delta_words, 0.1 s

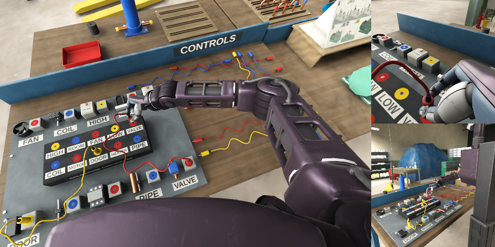R -194 515 297, -47 79 -39, -64 0 77, 4, tips 13 27 105, 14 51 105, 5 38 53, -9 36 47, -18 35 42. Base. Head 0 62. Camera 606, 0 88 47, 100 0 0

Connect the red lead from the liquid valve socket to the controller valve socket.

R right 1 down 3 away 1 tipaway 0 close 4t502512497i501489496m500500500r500499500l500500500 B500500500 E501500
